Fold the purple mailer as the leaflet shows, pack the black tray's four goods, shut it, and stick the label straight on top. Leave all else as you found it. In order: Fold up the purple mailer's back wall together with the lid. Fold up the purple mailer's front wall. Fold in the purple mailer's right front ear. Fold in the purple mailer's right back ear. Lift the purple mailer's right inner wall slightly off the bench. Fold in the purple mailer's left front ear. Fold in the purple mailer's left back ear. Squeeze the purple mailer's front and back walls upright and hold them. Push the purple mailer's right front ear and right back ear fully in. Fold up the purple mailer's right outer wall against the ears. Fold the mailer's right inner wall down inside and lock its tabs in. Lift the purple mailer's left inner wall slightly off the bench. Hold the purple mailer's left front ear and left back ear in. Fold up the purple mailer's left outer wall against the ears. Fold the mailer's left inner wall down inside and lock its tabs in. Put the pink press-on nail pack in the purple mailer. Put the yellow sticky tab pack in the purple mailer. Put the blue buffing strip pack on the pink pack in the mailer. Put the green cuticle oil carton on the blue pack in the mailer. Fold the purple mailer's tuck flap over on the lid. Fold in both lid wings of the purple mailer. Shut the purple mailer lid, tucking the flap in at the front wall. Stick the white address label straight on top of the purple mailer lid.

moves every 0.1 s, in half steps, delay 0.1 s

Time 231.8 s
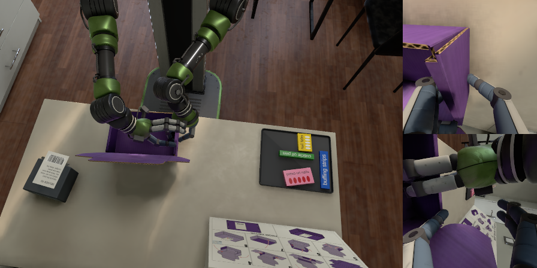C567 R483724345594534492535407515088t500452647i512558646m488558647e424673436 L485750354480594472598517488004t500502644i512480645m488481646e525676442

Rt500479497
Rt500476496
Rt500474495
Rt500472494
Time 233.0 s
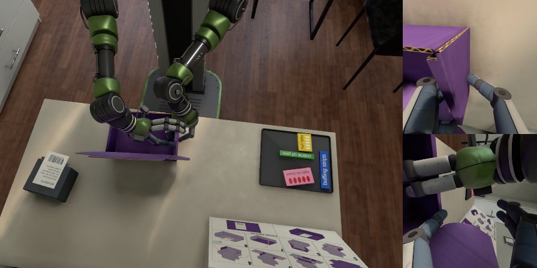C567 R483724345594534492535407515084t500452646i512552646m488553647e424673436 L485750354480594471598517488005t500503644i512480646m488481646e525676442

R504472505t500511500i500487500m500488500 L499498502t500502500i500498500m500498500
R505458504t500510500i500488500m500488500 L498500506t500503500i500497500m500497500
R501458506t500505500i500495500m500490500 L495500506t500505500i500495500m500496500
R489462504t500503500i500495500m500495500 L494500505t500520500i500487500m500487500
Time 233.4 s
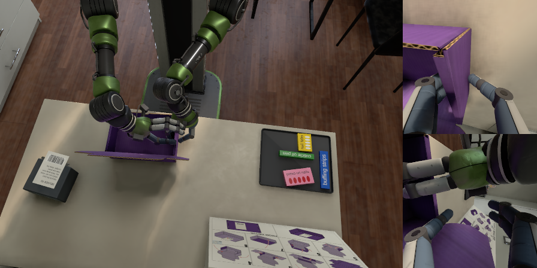C567 R483719345594534492535407514060t500462646i512538646m488539647e424673437 L484750353480594471598517488012t500506644i512477646m488478646e525676442

R458468499i500499500m500499500 L490500503t500526501i500480500m500480500
R422472497502504501500t500506499i500496500m500498500 L492498501t500530501i500477500m500477500
R390484503506518505500t500501500i500500501m500499500 L493492502t500522500i500485500m500485500
R369494512513534510500t500504499i500496500m500496499 L499482504t500513500i500495500m500495500
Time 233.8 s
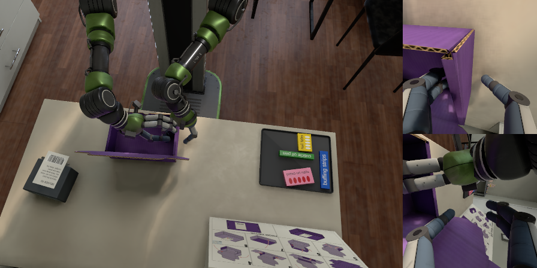C567 R473715345593535490536408512054t500465645i512536647m488537647e422673439 L483750354480594471598517488064t500537646i512455646m488456647e524676442

R359500522516546512500t500498500i500499500m500499500 L501464508i500502500m500502500
R357502525519552514500 L506444512i500505500m500504500
R355504527519554514500 L509422514i500504500
R355504527521556516500 L511408516
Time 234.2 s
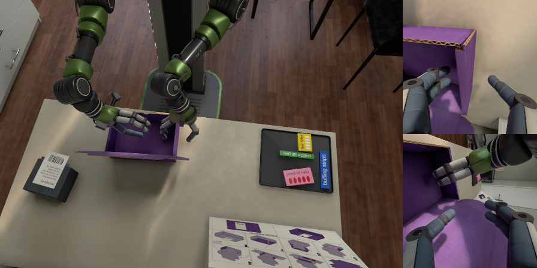C567 R451716347585543470543410493054t500464645i512535647m488536647e419676449 L483742355480594471598517488067t500542645i512458646m488458647e526676444

R354504529521556516500 L511400516
R354502529521556516500 L518404513499492502500
R356502530521556516500 L540438500492464514500
R356502530521558516500 L566476484485432524500
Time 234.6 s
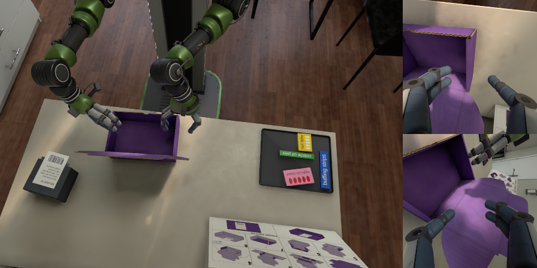C567 R424717352567556450544417467055t500464645i512535647m488536647e418676456 L487728356480592467598521497067t500542645i512458646m488459647e528677447

R357500531520558517500 L585506473481408533500
R360500531520556517500 L592518466477396538500
R373500527516552515500 L595522466477392538500
R388498524515546514500 L595522466475390537500
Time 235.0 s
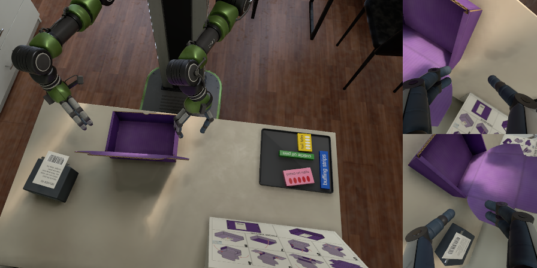C567 R405717355548565441539424448055t500464645i512535647m488536647e418676458 L500730351484585449584539538067t500542645i512459646m488459647e531677451

R410498520512536511500 L595522466475388537500
R432498514508528509500 L595522469475388537500
R458500509 L595520469477388538500
R479500504503510502500 L594518470478388536500
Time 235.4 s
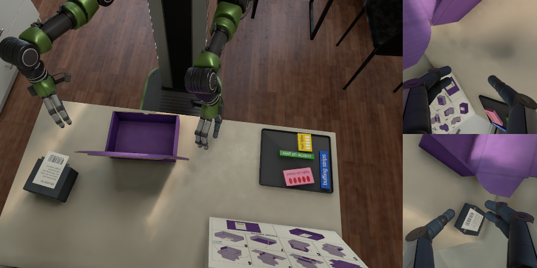C567 R392717358534570437533429438055t500464645i512535647m488536647e418676458 L515733345504575434540559570067t500542645i512459646m488459647e531677452

L594516468478388536500
L593514469478388536500
R500498503 L593514469478388536500
L593512469478388536500
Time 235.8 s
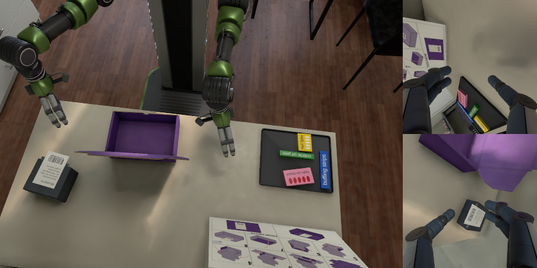C567 R391717358532571437532429437055t500464645i512535647m488536647e418676458 L532736339533571437475570566067t500542645i512459646m488459647e530677448

L593512469480388537500
L593510469480390537500
L591508471481390538500
L591506471480390540500
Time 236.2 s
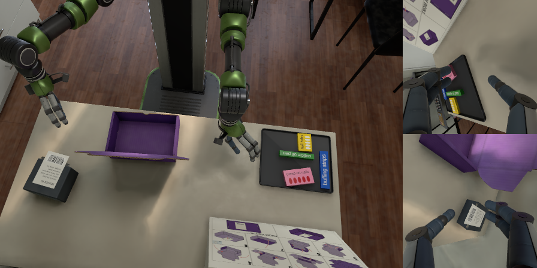C567 R391717358532571437532429437055t500464645i512535647m488536647e418676458 L545737335550573453435567535067t500542645i512459646m488459647e530676441

L591506471480390540500
L593506472480388540500
L594504470480390540500
L594504470482390541500
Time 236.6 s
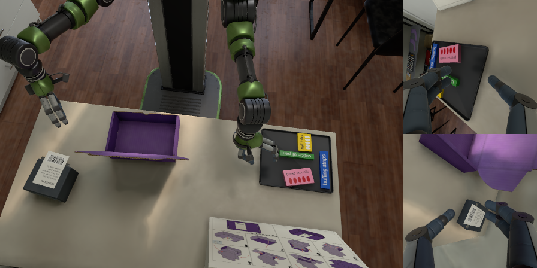C567 R391717358532571437532429437055t500464645i512535647m488536647e418676458 L560739331554581477416551481067t500542645i512459646m488459647e532675432

L595502473482390541500
L595502473481390543500
L596500474481392543500
L598500476479392544500
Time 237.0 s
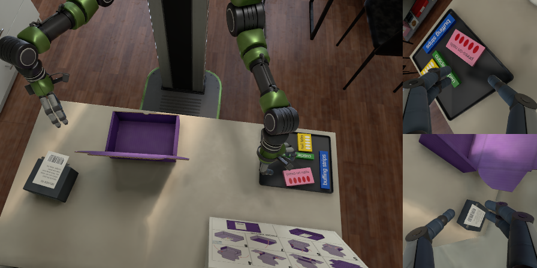C567 R391717358532571437532429437055t500464645i512535647m488536647e418676458 L575740326541591498434528431067t500542645i512459646m488459647e538672422

L598500478478392546500
L596500479478396546500
L589500481481404543500
L578498486483416537500
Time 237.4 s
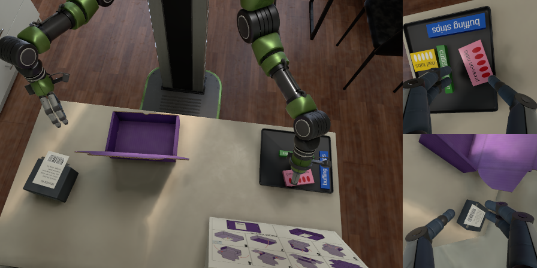C567 R391717358532571437532429437055t500464645i512535647m488536647e418676458 L591740323513599504485506401067t500542645i512459646m488459647e547668414

L563498489486434529500
L546498492489450522500
L528498496493470512500
hold
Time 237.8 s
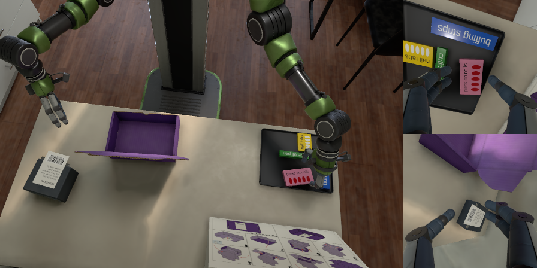C567 R391717358532571437532429437055t500464645i512535647m488536647e418676458 L598741321501600501510500400067t500542645i512459646m488459647e553665411

hold
hold
hold
L503518502500498500500
L505538504
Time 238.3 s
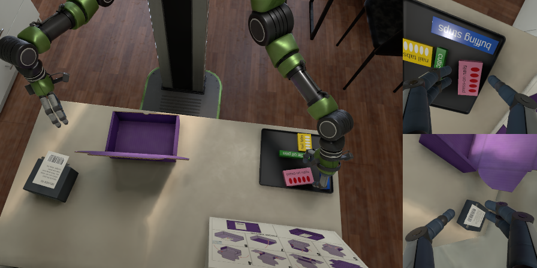C567 R391717358532571437532429437055t500464645i512535647m488536647e418676458 L598741321500600500512500401067t500542645i512459646m488459647e553665411

L505548504
L503546502
L500538503
L500528503
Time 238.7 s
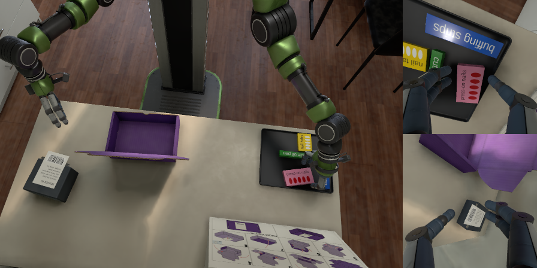C567 R391717358532571437532429437055t500464645i512535647m488536647e418676458 L599749321500600500513500401067t500542645i512459646m488459647e555663408

L499520502
L499514502
hold
hold
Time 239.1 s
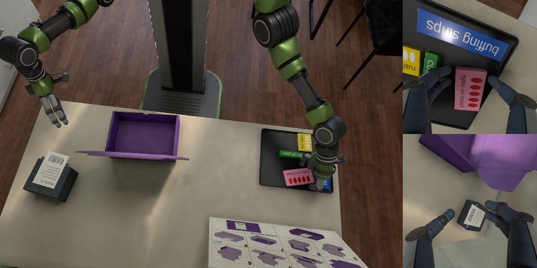C567 R391717358532571437532429437055t500464645i512535647m488536647e418676458 L599751321500600500513500401067t500542645i512459646m488459647e556662407

hold
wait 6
Lt500495500i500505500m500505500
hold
Lt500495500i500505500m500505500
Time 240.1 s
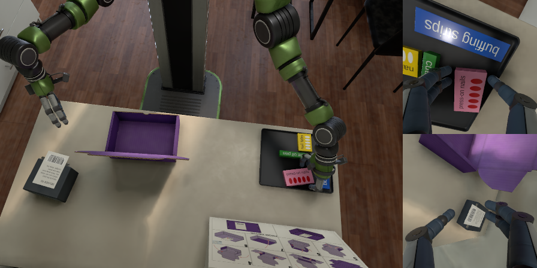C567 R391717358532571437532429437055t500464645i512535647m488536647e418676458 L599752321500600500513500401061t500539645i512462646m488462647e556662407

Lt500495500i500505500m500505500
Lt500495500i500505500m500505500
Lt500499500i500501500m500501500
Lt500497500i500502500m500502500
Lt500493498i500505499m500505499
Lt500491498i500506499m500506499
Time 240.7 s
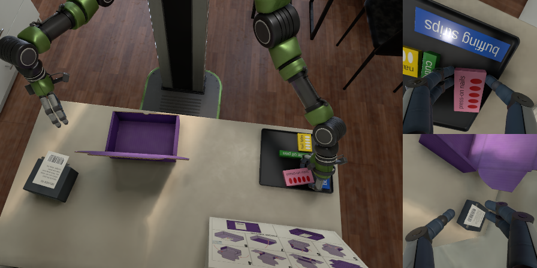C567 R391717358532571437532429437055t500464645i512535647m488536647e418676458 L599752321500600500513500401053t500535645i512465647m488465647e556662407

Lm500506499
Lt500492499i500508499m500508499
hold
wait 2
L499490502
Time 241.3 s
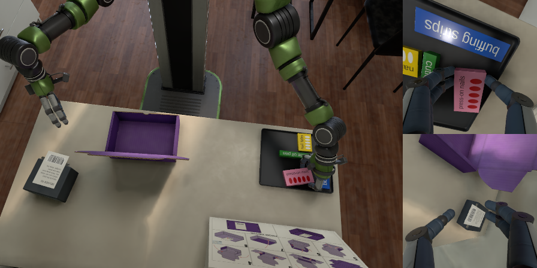C567 R391717358532571437532429437055t500464645i512535647m488536647e418676458 L599752321500600500513500401051t500534645i512466646m488466647e556662407

L499480502
L498460503
L498440503
L498438503
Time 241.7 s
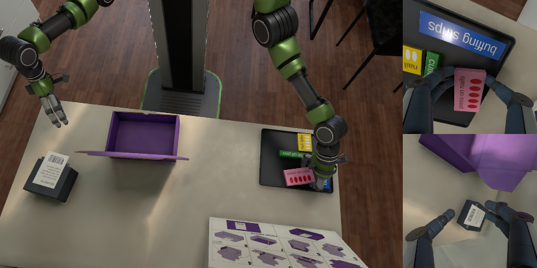C567 R391717358532571437532429437055t500464645i512535647m488536647e418676458 L599747321500600500513500401051t500534645i512466646m488466647e554664409

L498454503
L498476503
hold
hold
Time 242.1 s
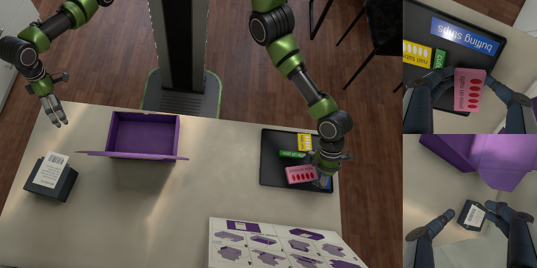C567 R391717358532571437532429437055t500464645i512535647m488536647e418676458 L599742321500600500513500401051t500534645i512466646m488466647e553665411

hold
L468482506501530478500
L436468512502560457500
L408458519505586439500
L398454524506596432500
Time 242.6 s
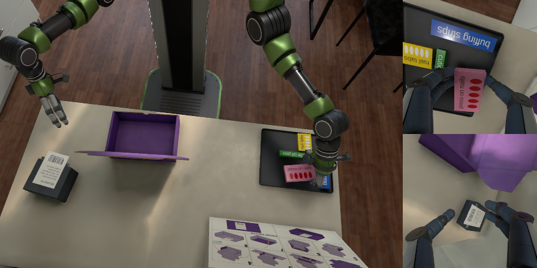C567 R391717358532571437532429437055t500464645i512535647m488536647e418676458 L594739322513599500495500400051t500534645i512466646m488466647e546669417

L395454527507600430500
L397458528507600430500
L399462529507600430500
L400468530505600429500
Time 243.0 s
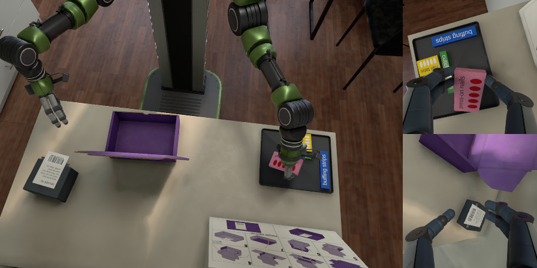C567 R391717358532571437532429437055t500464645i512535647m488536647e418676458 L579732325547588487447516417051t500534645i512466646m488466647e535675432

L401474533505600429500
L402480534505600429500
L404482536505600429500
L405486537505600429500
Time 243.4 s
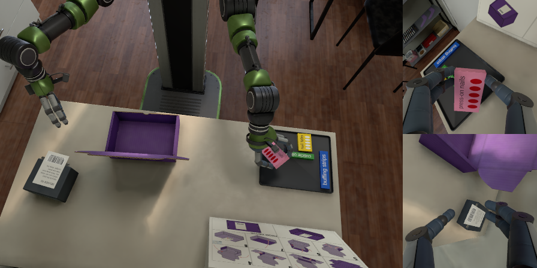C567 R391717358532571437532429437055t500464645i512535647m488536647e418676458 L563728329562566459423545455051t500534645i512466646m488466647e530677448

L407488538505602429500
L409490539504602431500
L409490539504602431500
L410492538501602431500
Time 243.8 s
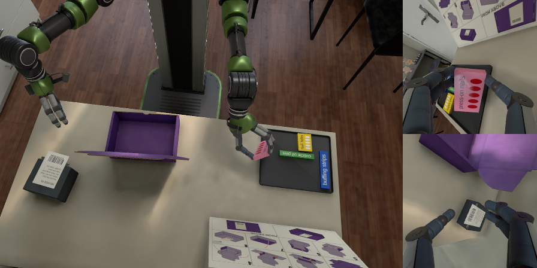C567 R391717358532571437532429437055t500464645i512535647m488536647e418676458 L548726334552545428433574498051t500534645i512466646m488466647e530676463

L410492538501604431500
L411492536501604431500
L411492536501604431500
L411494536501604431500
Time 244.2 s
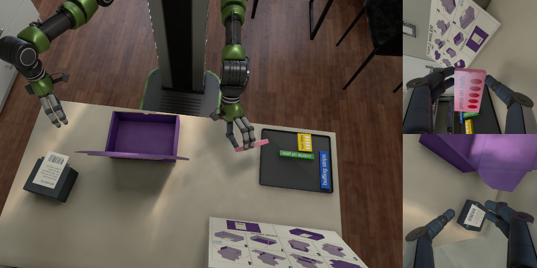C567 R391717358532571437532429437055t500464645i512535647m488536647e418676458 L533724339519532407473593527051t500534645i512466646m488466647e531674472

L411494536500604433500
L411494533500604433500
L411494533500604433500
L412496532498604432500
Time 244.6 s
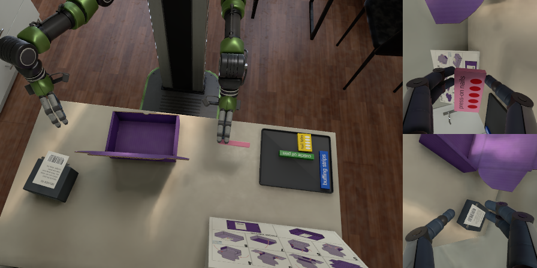C567 R391717358532571437532429437055t500464645i512535647m488536647e418676458 L516723345473534410531592526051t500534645i512466646m488466647e532673475

L412496532497604433500
L411496529497604433500
L410496528497604433500
L409496525496606432500
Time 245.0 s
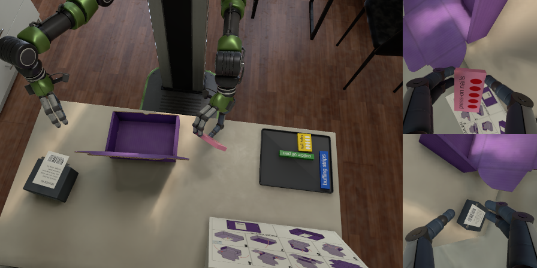C567 R391717358532571437532429437055t500464645i512535647m488536647e418676458 L503723349446547430565576500051t500534645i512466646m488466647e533674472

L406498522494604434500
L406500520494604434500
L402504514496604432500
L398508509494604431500
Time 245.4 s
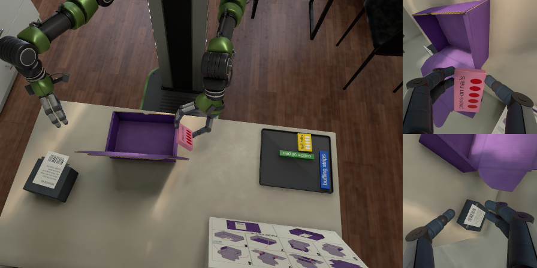C567 R391717358532571437532429437055t500464645i512535647m488536647e418676458 L488723353437568464576548457051t500534645i512466646m488466647e534676462

L395512504494602431500
L394516501491602431500
L393520500490600430500
L393522500490598430500
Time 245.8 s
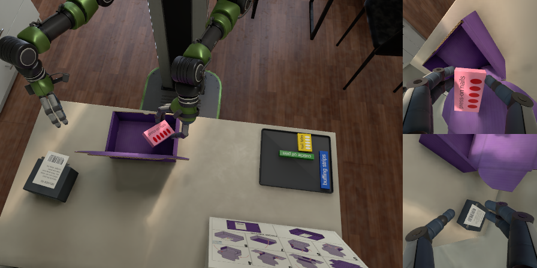C567 R391717358532571437532429437055t500464645i512535647m488536647e418676458 L472726354455589492553520418051t500534645i512466646m488466647e528677446

L399522502489590434500
L410520503490580443500
L428516504491564456500
L445512504492550467500
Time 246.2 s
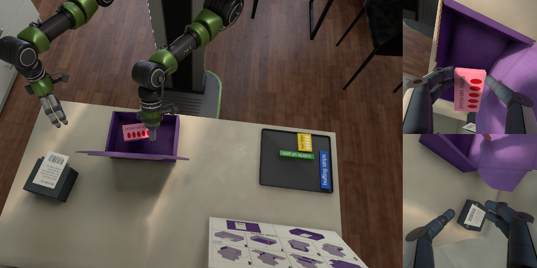C567 R391717358532571437532429437055t500464645i512535647m488536647e418676458 L457730354488599502512503401051t500534645i512466646m488466647e517675435

L468508503496530479500
L484502501497516490500
L496500502
hold
